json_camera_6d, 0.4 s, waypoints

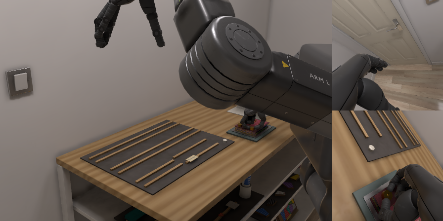R 377 84 1527, 0 94 35, -99 -6 15, 6, tips 18 32 107, 18 62 109, 7 44 70, -10 41 62, -22 41 56. L -70 -143 710, 0 94 35, 100 3 -8, 96, tips 15 12 123, 21 -106 124, 4 -106 125, -13 -107 122, -28 -104 102. Base. Camera 646, 0 -94 -35
{"right": {"position": [0.377, 0.084, 1.527], "rotation": [-0.161, 0.347, -0.924, -0.987, -0.059, 0.151], "gripper": 0.006, "thumb": [0.018, 0.032, 0.107], "index": [0.018, 0.062, 0.109], "middle": [0.007, 0.044, 0.070], "ring": [-0.010, 0.041, 0.062], "little": [-0.022, 0.041, 0.056]}, "left": {"position": [-0.070, -0.143, 0.710], "rotation": [0.090, -0.348, 0.933, 0.996, 0.034, -0.084], "gripper": 0.096, "thumb": [0.015, 0.012, 0.123], "index": [0.021, -0.106, 0.124], "middle": [0.004, -0.106, 0.125], "ring": [-0.013, -0.107, 0.122], "little": [-0.028, -0.104, 0.102]}, "base": [0.000, 0.000, 0.000]}

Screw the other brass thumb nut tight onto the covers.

{"right": {"position": [0.377, 0.084, 1.526], "rotation": [-0.161, 0.343, -0.925, -0.987, -0.051, 0.153], "gripper": 0.011, "thumb": [0.012, 0.029, 0.106], "index": [0.023, 0.065, 0.108], "middle": [0.007, 0.044, 0.068], "ring": [-0.010, 0.041, 0.062], "little": [-0.022, 0.041, 0.055]}, "left": {"position": [-0.070, -0.143, 0.710], "rotation": [0.090, -0.347, 0.933, 0.996, 0.034, -0.084], "gripper": 0.096, "thumb": [0.015, 0.012, 0.123], "index": [0.021, -0.106, 0.124], "middle": [0.004, -0.106, 0.125], "ring": [-0.013, -0.107, 0.122], "little": [-0.028, -0.104, 0.102]}, "base": [0.000, 0.000, 0.000]}
